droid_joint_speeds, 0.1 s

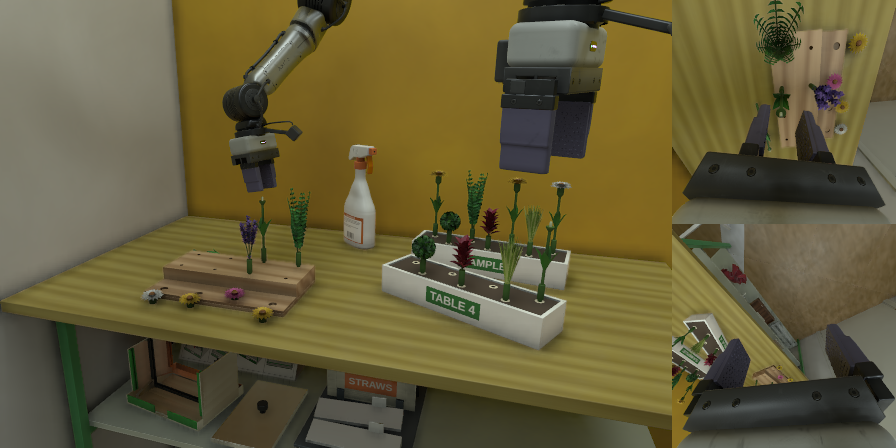R joints 76 -3 -99 50 -96 75 -125, 605 57 387, 0 0 -100, 0 -100 0, 94. L joints -49 66 -57 123 -37 -55 106, -61 330 217, 21 3 -98, 12 -99 0, 34. Torso joints 722. Base. Camera 753 -421 454, -60 74 -28, 78 63 1

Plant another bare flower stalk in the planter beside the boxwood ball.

[0.00, 0.00, 0.00, 0.00, 0.00, 0.00, 0.00, 0.00, 0.12, -0.16, 0.02, -0.24, 0.07, 0.14, -0.07, 0.63, 0.000, 0.000, 0.000, 0.00]
